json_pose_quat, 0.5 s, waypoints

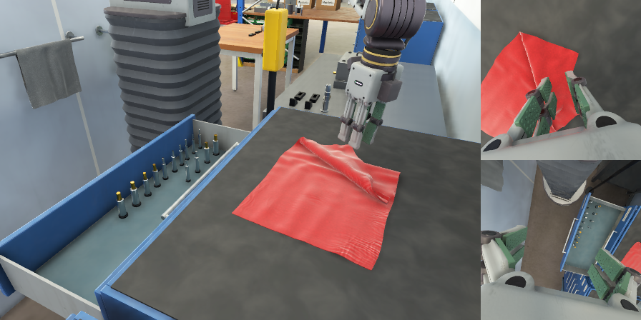R 423 76 626, 0 0 -100, 0 100 0, 112. L 432 780 264, -5 -6 -100, -83 55 0, 28. Camera 1079 810 565, -77 -35 -52, -42 91 1
{"right": {"position": [0.423, 0.076, 0.626], "rotation": [0.001, 0.000, -1.000, 0.001], "gripper": 0.112}, "left": {"position": [0.432, 0.780, 0.264], "rotation": [0.035, 0.473, -0.880, 0.016], "gripper": 0.028}}

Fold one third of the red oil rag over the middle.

{"right": {"position": [0.423, 0.075, 0.626], "rotation": [0.000, 0.000, -1.000, 0.001]}, "left": {"position": [0.381, 0.753, 0.230], "rotation": [0.074, 0.501, -0.861, 0.043]}}
